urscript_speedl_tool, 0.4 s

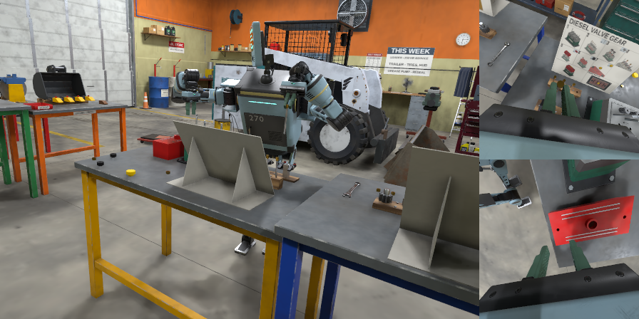R -266 263 1862, -1 100 0, -52 0 -85, 40. L 221 145 1429, -27 71 -65, -92 1 39, 11. Base. Camera 1269, 2 27 96, 100 -6 0

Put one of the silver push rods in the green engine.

speedl(in_tool([0.000, 0.000, 0.000, 0.00, 0.00, 0.00]), a=5) # right
rq_move(162) # right
speedl(in_tool([0.000, 0.000, 0.000, 0.00, 0.00, 0.00]), a=5) # left
rq_move(255) # left
set_base([0.075, -0.106, -0.282])
